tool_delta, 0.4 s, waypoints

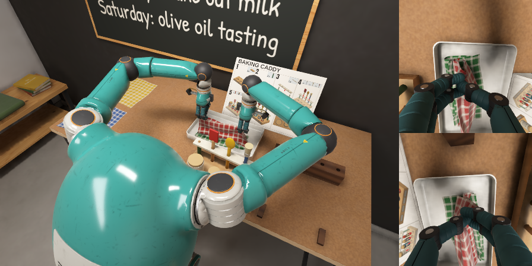R 195 710 723, 3 100 6, -46 7 -88, 0, tips 0 1 142, 12 0 142, -12 11 147. L 23 712 816, 3 100 6, 47 -7 88, 0, tips 0 -5 140, 12 -9 145, -12 -6 144. Base. Camera 828, 0 71 70, 100 0 0

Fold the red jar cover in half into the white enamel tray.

R500494513497500500500t500518488i500490494m500477488 L500505514503500500500t500484489i500516491m500514492 B500500500
